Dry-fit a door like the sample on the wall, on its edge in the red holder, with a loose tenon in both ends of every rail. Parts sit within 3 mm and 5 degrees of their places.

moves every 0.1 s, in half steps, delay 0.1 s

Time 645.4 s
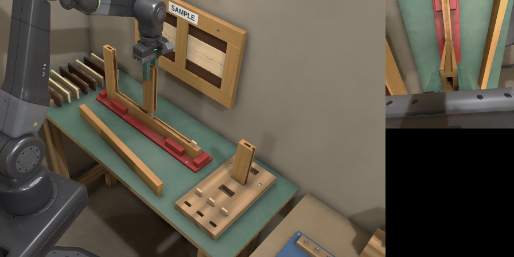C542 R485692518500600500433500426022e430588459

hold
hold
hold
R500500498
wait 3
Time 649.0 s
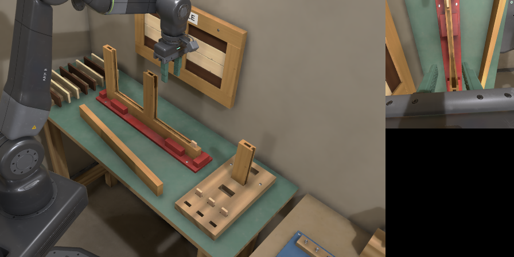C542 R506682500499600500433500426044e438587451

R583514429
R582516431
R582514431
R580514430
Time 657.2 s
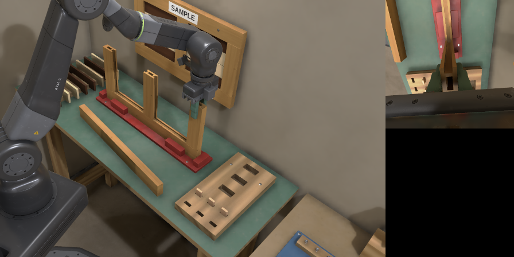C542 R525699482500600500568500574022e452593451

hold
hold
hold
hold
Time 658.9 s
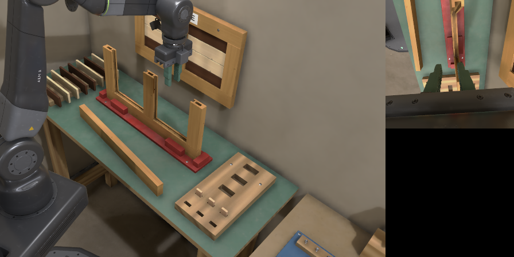C542 R499678495501600500568500574028e428583445

R403516547
R403516547
R403516547
R403516547
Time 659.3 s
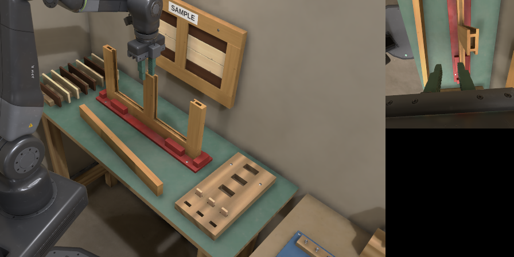C542 R478682506501600500568500574028e420581445

R403516547
R403516547
R405516549
R405516549
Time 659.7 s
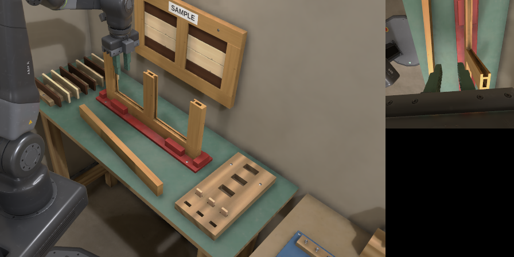C542 R457685516501600500568499574028e415581448

R405516547
R405516547
R405516547
R405516547
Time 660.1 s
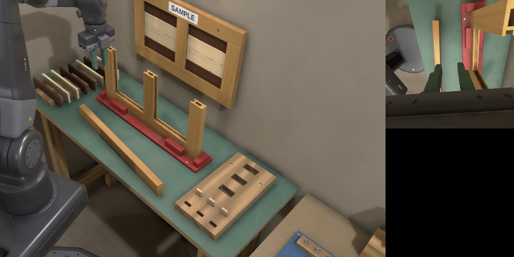C542 R437689527501600500568499574028e410583453

R405516547
R405516547
R405516547
R405516549
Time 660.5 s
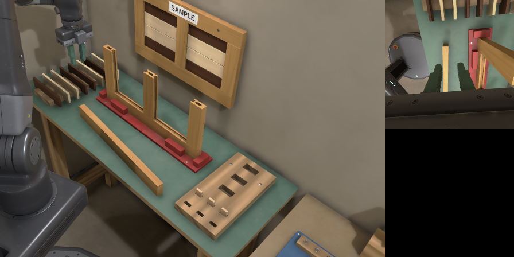C542 R417693537501600500568500574028e403585461

R405518547
R407522545
R409528546
R414542543
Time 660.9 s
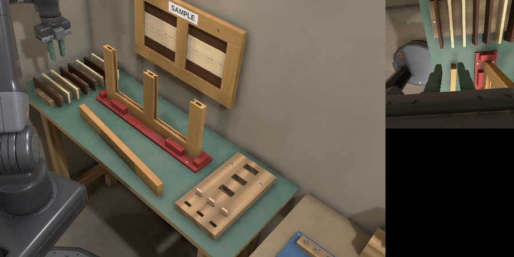C542 R396697548501600500568500574028e395591470

R423556538
R436572532
R449586524
R465594516
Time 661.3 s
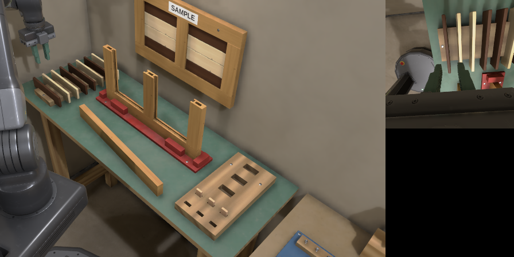C542 R380711556501600500568500574028e386599482

R478594509
R489576502
R496552499
R500526498
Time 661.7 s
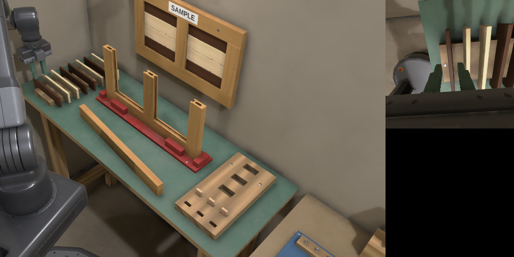C542 R376729558501600500568500574028e382607491

hold
hold
hold
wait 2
R505498497
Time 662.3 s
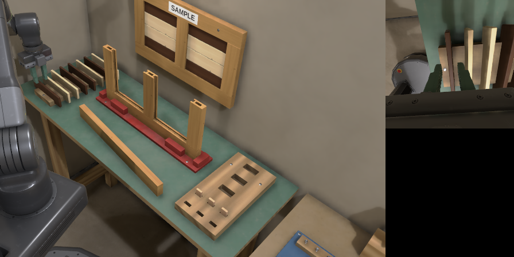C542 R376731558500600500568500574028e382608491

hold
hold
hold
R500516498
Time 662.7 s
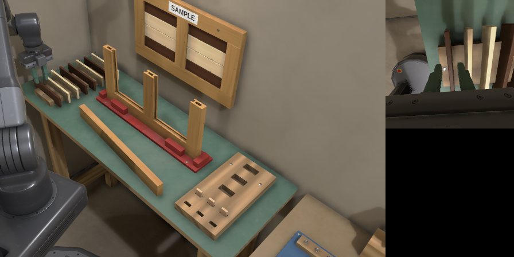C542 R376731558500600500568500574028e382608491

R502534500
R502538498
R500530498500500500472
R501518496
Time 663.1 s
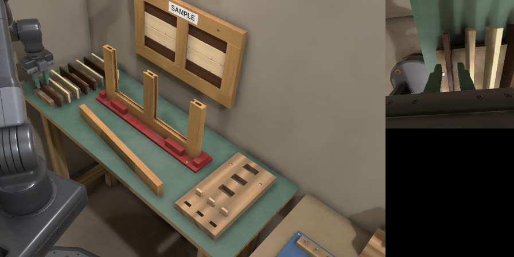C542 R376738558500600500568500574028e381612495

R500508498
hold
hold
hold
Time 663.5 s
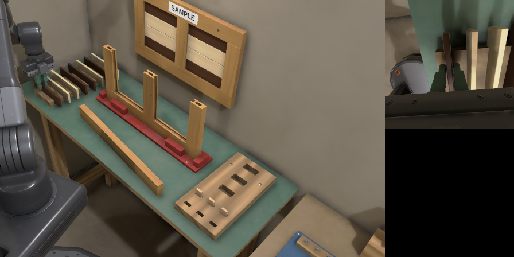C542 R376740558500600500568500574009e380613496

hold
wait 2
R502482498
R502462498
R503438496
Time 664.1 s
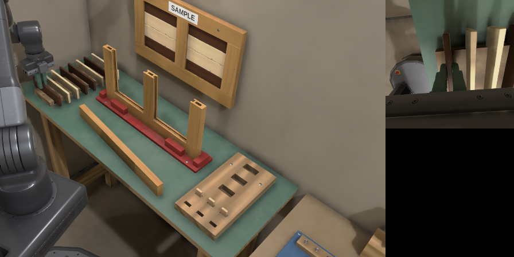C542 R377736558500600500568500574009e381611494

R505422495
R515406494
R525398494
R538400490
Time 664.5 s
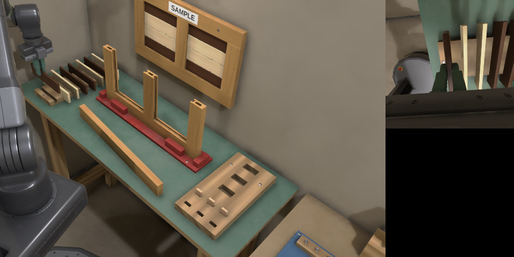C542 R379717558500600500568500574009e386601485

R549406488
R563414486
R576422484
R586434480
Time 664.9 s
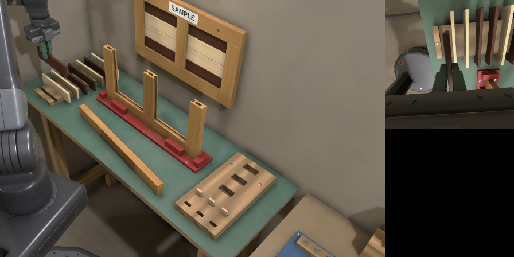C542 R390701555500600500568500574009e391595477

R593444479
R595452477
R597456478
R599458478
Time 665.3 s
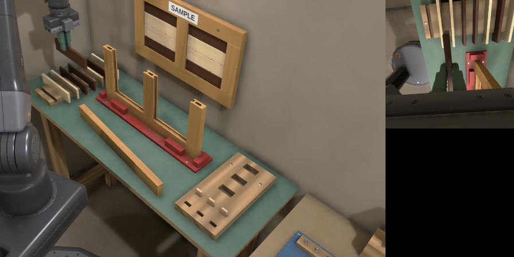C542 R410689551500600500568500574009e400590469

R599458478
R599458478
R599458478500500500500
R599460478
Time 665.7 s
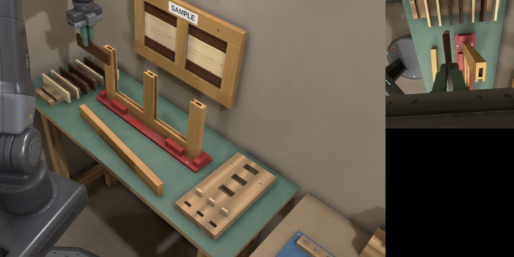C542 R434680546500600500568500574009e410587464

R601464478
R601476478
R595490479
R570510483
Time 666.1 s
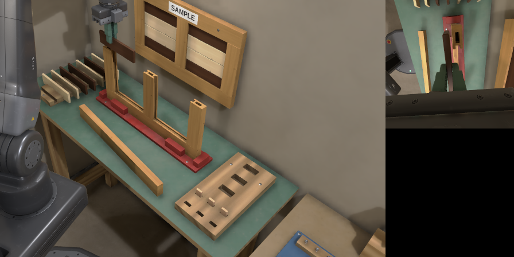C542 R455675542499600500568500574009e417587463

R538526490
R515522494
hold
hold
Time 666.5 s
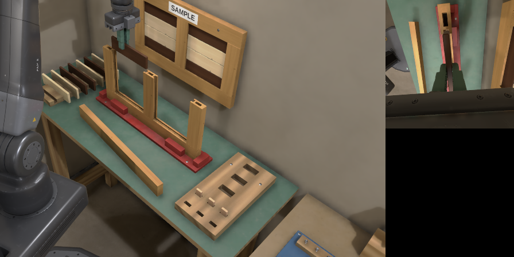C542 R460679541500600500568500574009e420588464

hold
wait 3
R496500497
hold
hold
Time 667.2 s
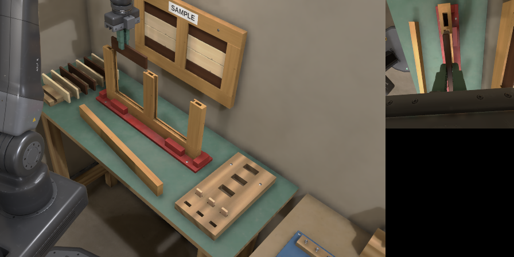C542 R460679541500600500568500574009e419588464

hold
R500502498
R500508498
R501512496
R499514496
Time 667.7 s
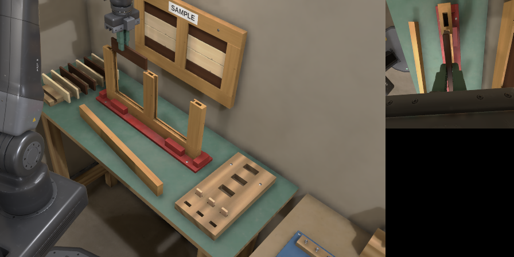C542 R460681541500600500568500574009e420588465

R498524498
R498540498
R500558498
R500570498
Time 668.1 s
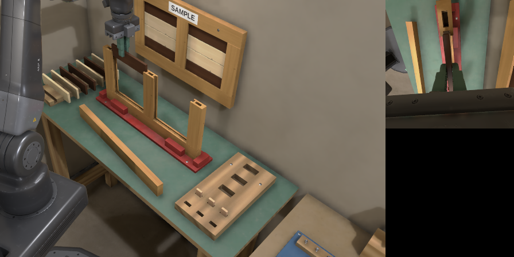C542 R460689541500600500568500574009e421590468

R498578498
R498578498
R498578498
R500578498
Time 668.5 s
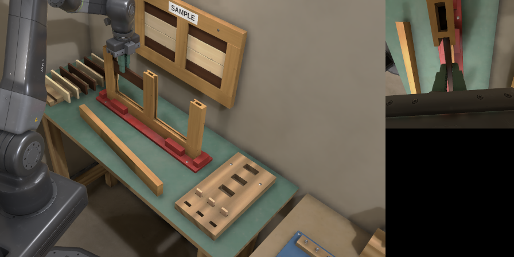C542 R460706541500600500568500574009e423594475

R500578498
R500576498
R498564498
R498550498
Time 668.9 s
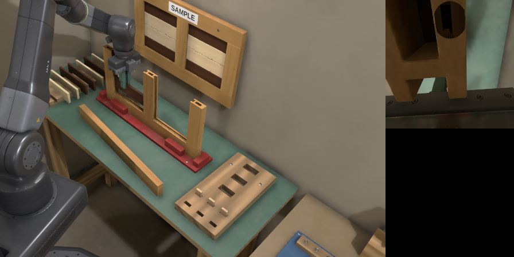C542 R460723541500600500568500574009e425600483

R498532498
R500518498
hold
R500502498
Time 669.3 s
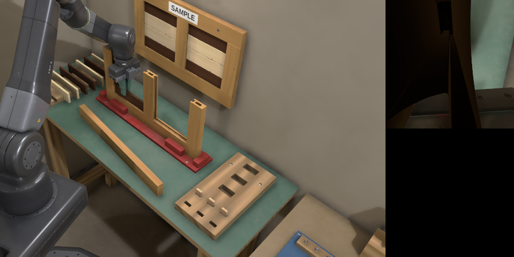C542 R460727541500600500568500574009e426602486

hold
hold
R498502498500500500519
hold
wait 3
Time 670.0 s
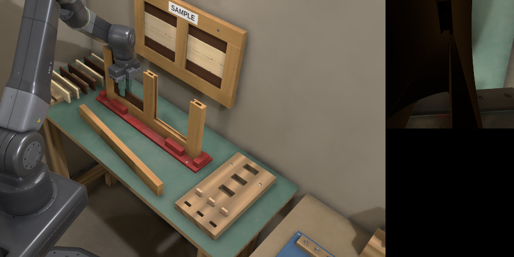C542 R460728541500600500568500574028e426602486

hold
R500498498
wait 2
R500472498
R500444498
R498414498
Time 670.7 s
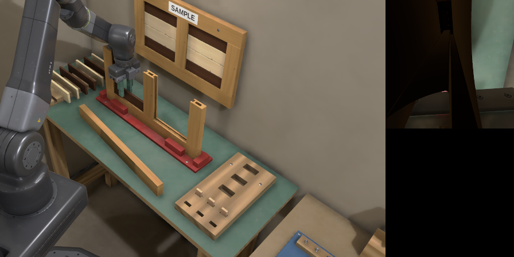C542 R460724541500600500568500574028e425600483

R496398499
R492390501
R486392502
R477392504
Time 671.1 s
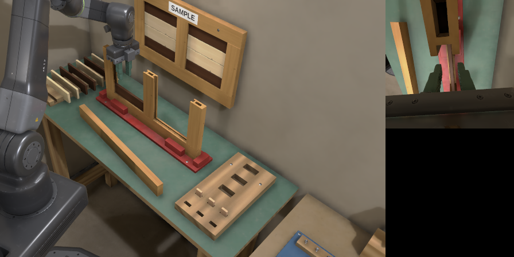C542 R459703541500600500568500574028e421592472

R468396507
R451408512
R432424517
R415460522
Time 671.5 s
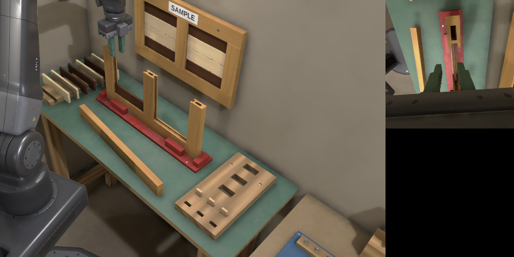C542 R450682543500600500568500574028e415587464

R403498524
R400530526
R405544525
R407550523
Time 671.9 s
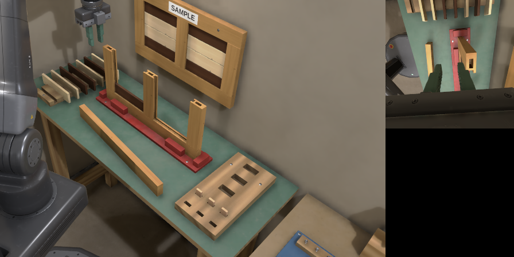C542 R433681548500600500568500574028e410588466

R407550523
R407554523
R409556521
R414562520
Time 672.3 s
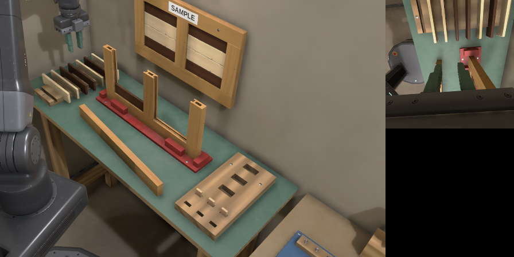C542 R410694555500600500568500574028e400592475

R420568519
R430578517
R443586515
R458594509
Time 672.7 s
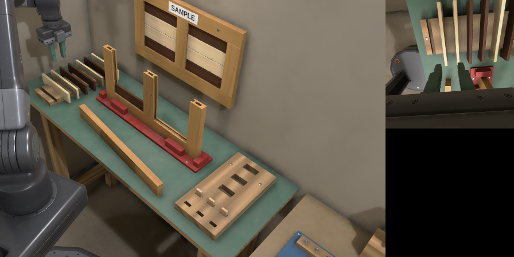C542 R394710559500600500568500574028e392600485

R471594505
R484578501
R494556499
R498528498
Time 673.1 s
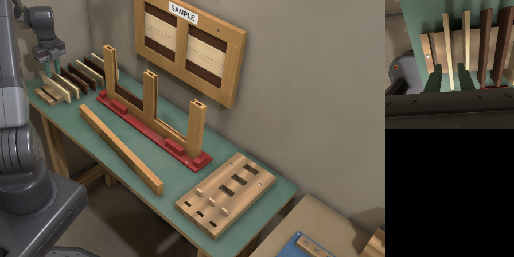C542 R388727561500600499568500574028e388607492

hold
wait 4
R502498498
hold
hold
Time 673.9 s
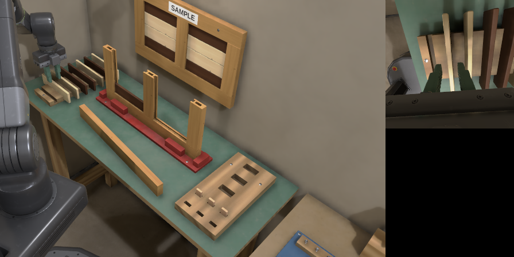C542 R388731561500600500568500574028e388608494

hold
R503516496
R503534496
R502540498
R500532498500500500472
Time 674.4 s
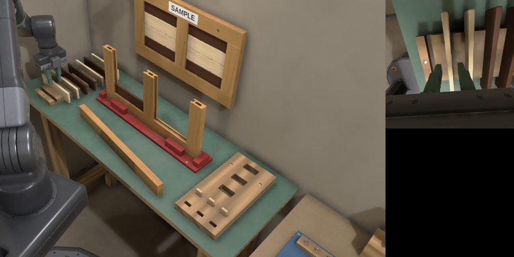C542 R388736561500600500568500574028e387611497

R500518498
R500506498
hold
hold
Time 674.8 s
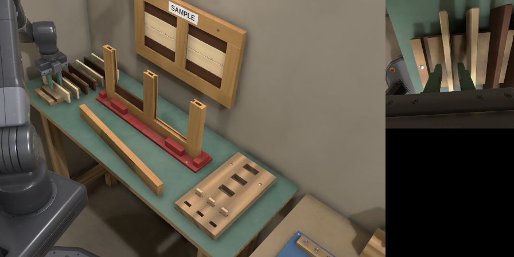C542 R388740561500600500568500574024e387613498

hold
hold
hold
hold
R500482498
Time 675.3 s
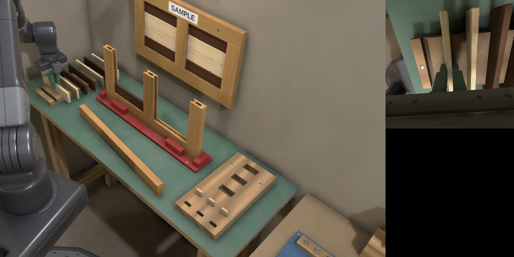C542 R388740561500600500568500574009e387613498

R503464496
R505442497
R509426495
R522412491
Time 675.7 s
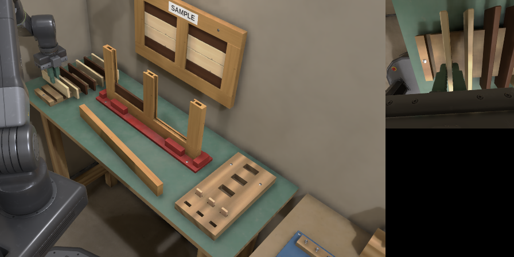C542 R389729561500600500568500574009e389607492

R537406486
R552410482
R562416480
R571424475
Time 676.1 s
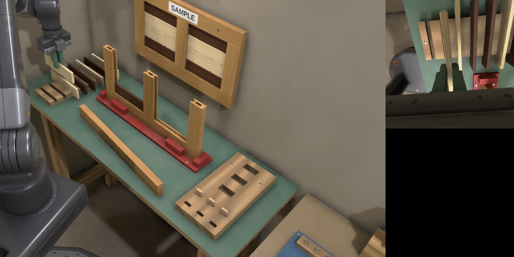C542 R399710558500600500568500574009e396598482

R575430474
R580436473
R584440471
R586440472
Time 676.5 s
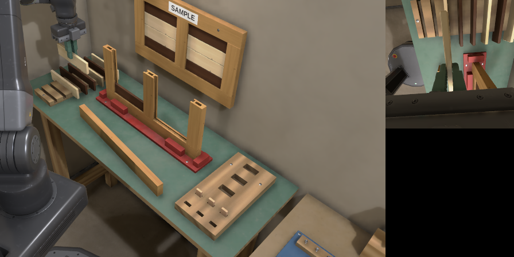C542 R416696552500600500568500574009e404591473

R584442471
R584442471
R584442469
R586442470
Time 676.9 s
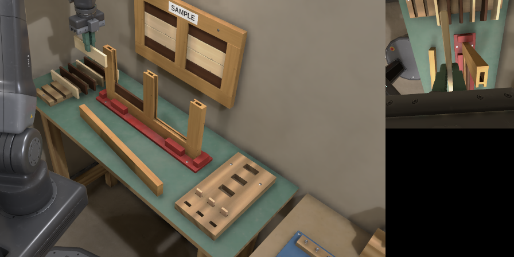C542 R434684546500600500568500574009e410587465

R586444472
R586448472
R588456470
R588478470
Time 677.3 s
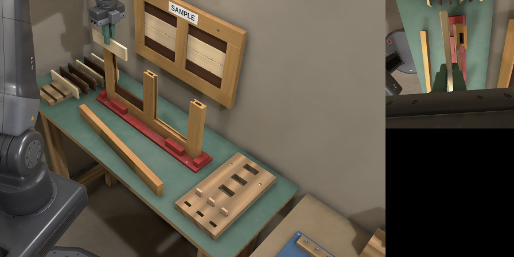C542 R453673540500600500568500574009e416586460

R584500471
R556524481
R524536490
R505526495
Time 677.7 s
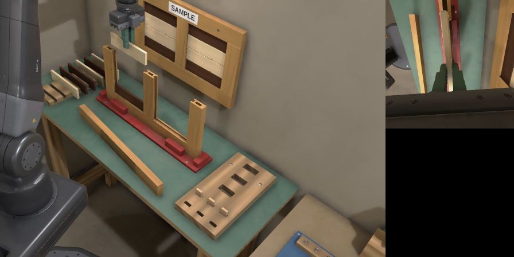C542 R465676536500600500568501574009e420587461

hold
R498498498
hold
hold
hold
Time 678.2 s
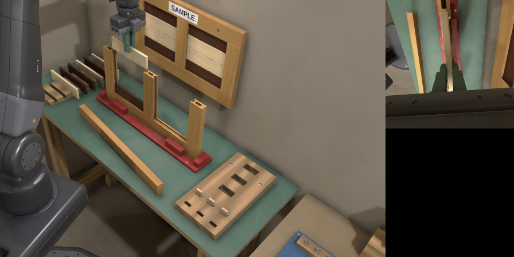C542 R465678536500600500568500574009e421587462

R496498497
hold
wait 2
R498504498
R498510498
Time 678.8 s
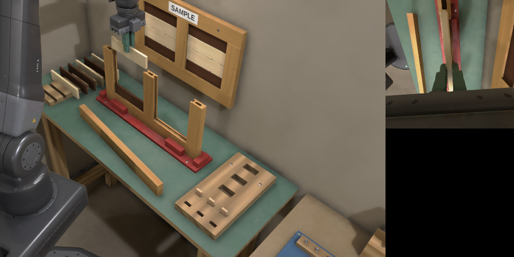C542 R465678536500600500568500574009e421587462

R498512498
R498512498
R498518498
R498528498
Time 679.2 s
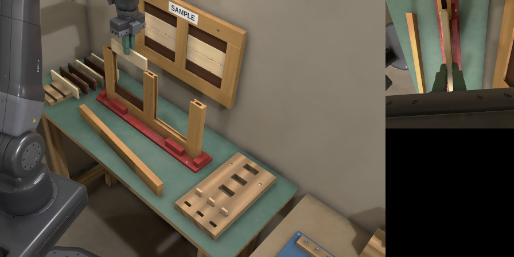C542 R465682536500600500568500574009e421588463

R500546498
R500564498
R498574498
R498576498
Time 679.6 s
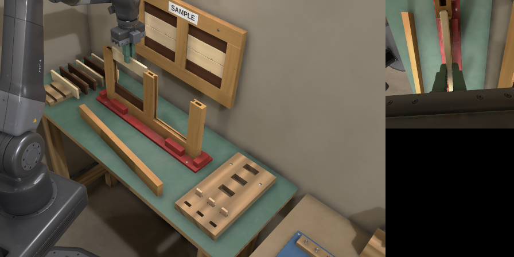C542 R465693536500600499568500574009e423590468

R498576498
R500574498
R498562498
R498546498
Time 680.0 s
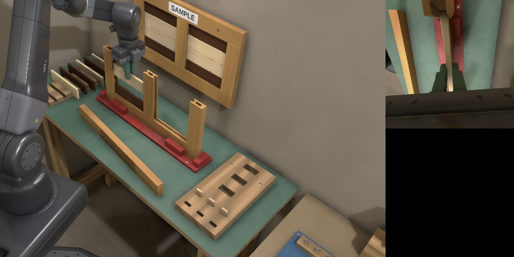C542 R465709536500600499568500574009e426595475

R498530498
R500518498
R500508498
hold
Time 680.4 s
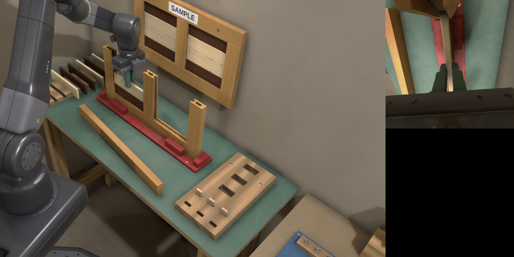C542 R465715536500600500568500574009e426596477

hold
R498502498500500500519
hold
hold
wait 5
